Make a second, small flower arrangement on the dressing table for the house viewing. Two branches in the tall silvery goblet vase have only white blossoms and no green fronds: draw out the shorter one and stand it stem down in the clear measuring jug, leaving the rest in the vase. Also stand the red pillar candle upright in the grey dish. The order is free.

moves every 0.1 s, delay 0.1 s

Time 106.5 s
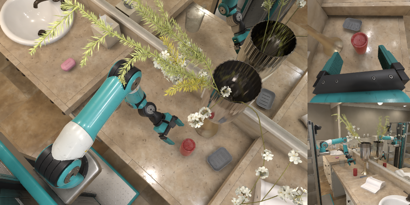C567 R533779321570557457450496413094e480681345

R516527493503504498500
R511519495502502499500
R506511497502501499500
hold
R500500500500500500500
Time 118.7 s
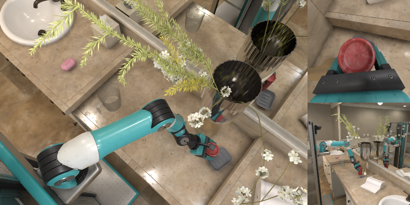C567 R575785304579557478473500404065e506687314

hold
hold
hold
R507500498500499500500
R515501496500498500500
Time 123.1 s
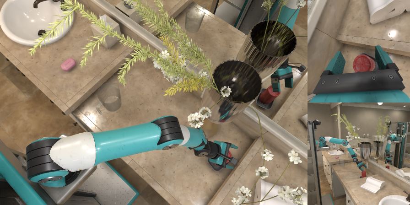C567 R593773295582556490470528409081e512679297

R509488483533514496500
R508486483533514496493
R505486485533514497500
R503485486533515498493
R502483487533516499500
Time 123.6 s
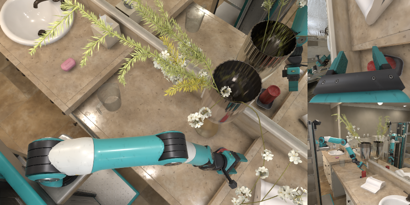C567 R597766286585552501455574450067e514674284

R500483488533516501493
R499480489534517502500
R498480490533517502493
R496480492532517503500
R495479492532517503493
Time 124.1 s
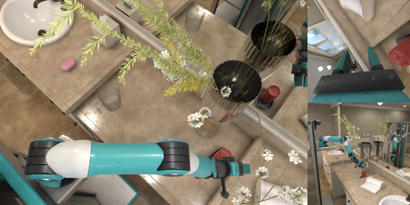C567 R597756279586550506450583523046e514662274

R494477494533518504500
R494476494533518504493
R493476496532518504500
R493476496532518504500
R492475497532519505500
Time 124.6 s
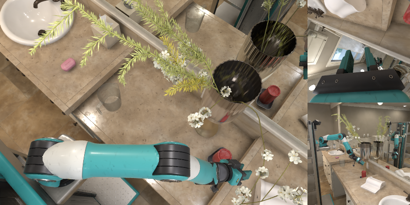C567 R594743276585551509463548580032e512649271

R492475498531519505500
R491473499532520505500
R490474499532520505497
R490474500531519505500
R491474502531519505500
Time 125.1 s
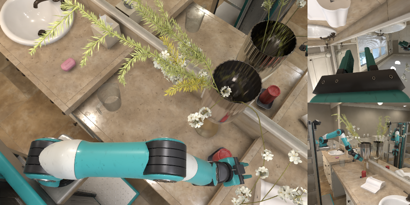C567 R589731275584553509491497600032e508637270

R490473502531520506497
R490473503531520506500
R489473503531519506500
R489473504531519507500
R489472505532519507500
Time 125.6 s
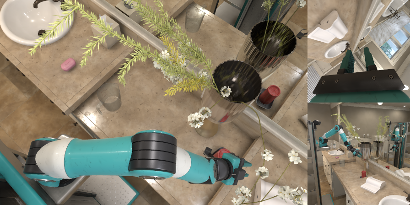C567 R584717277582556511527445579029e501623271

R489472506531518507500
R489473507531518508500
R489473508531517509500
R488474510530515510500
R487472511529513511500
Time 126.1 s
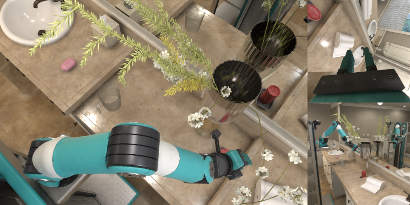C567 R578702280578560517555420525029e491611271

R486473515527509512500
R486474518525505513500
R485476521522500513500
R485477523518495511500
R487480524514490509500
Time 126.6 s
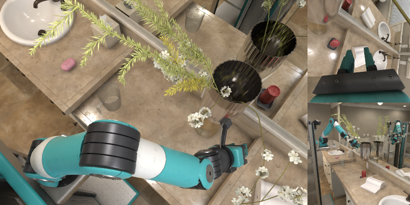C567 R570687290566564539574436478029e481602268

R488483525512487508500
R489487524509486505500
R491490523507485503500
R493493522506485501500
R495496521506485500500
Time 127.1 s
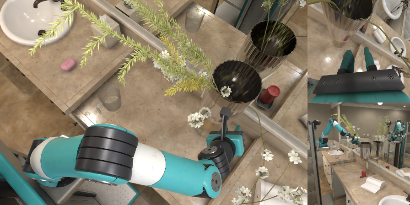C567 R564679302547561564585448487029e483604266

R495497521505486500500
R496499520504487500500
R497500516503491499500
R498500512503494499500
R499500506502497499500
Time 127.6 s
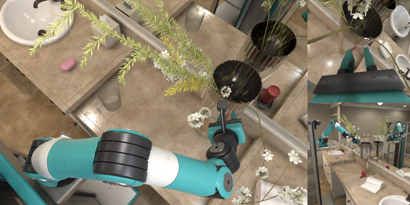C567 R562679312532556577585448502029e489609267

R500500502
hold
hold
R500499503501497500500
R499498507502494499500
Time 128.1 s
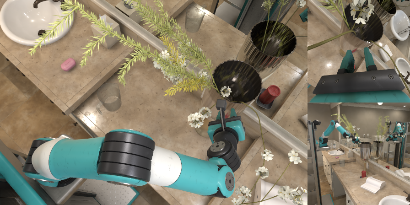C567 R562678314530554579585447504029e490610267

R499499511502493499500
R499499513503492499500
R499501516503493500500
R499503518503494500500
R498502519503496500500
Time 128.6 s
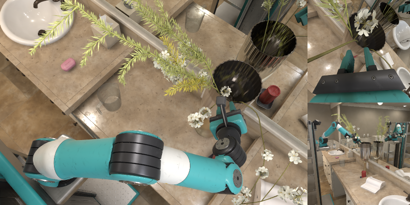C567 R561679321520550584583446512029e494615268

R499502516503498501500
R499500514
R499500511501499500500
R499500507
hold
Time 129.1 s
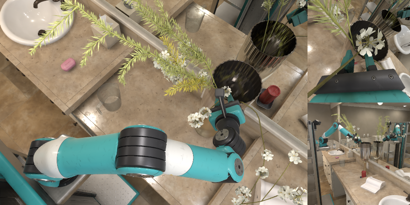C567 R561679328518547586583446513029e496617271

hold
R500499499500500500496
hold
R500500500500500500496
hold
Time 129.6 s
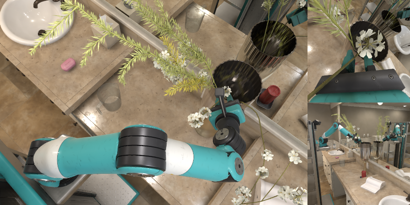C567 R561679328518547586583446513022e496617271

R499500500500500500496
hold
R500500500500500500496
hold
R500500500500500500496
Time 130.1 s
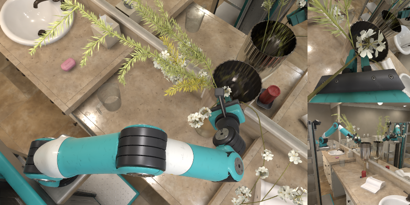C567 R561679328518547586583446513014e496617271

hold
R500500500500500500497
hold
R500500500500500500497
hold
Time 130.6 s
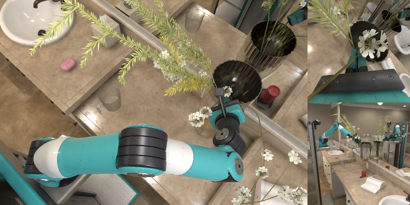C567 R561679328518547586583446512003e496617271

hold
R500497501500500501506
R501495501499500502500
R498489499
R495483496
R492476493
